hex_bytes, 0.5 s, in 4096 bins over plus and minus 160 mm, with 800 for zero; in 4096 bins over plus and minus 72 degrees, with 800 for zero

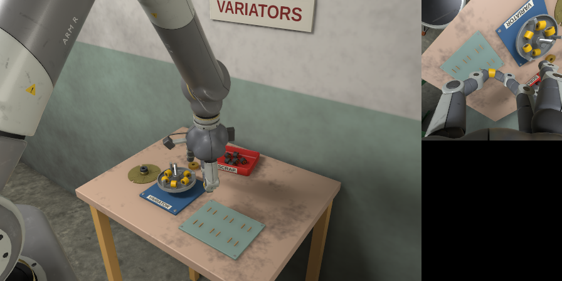R -22 547 741, -1 99 11, -19 -11 98, 8, tips 0 -17 175, 30 104 172, 0 14 178, -30 107 171. Camera 665, -1 50 87, 100 3 0

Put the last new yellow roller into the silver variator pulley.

9C2DCB69A76E8501E2FFF8008008008007C581C8008008008007A882C
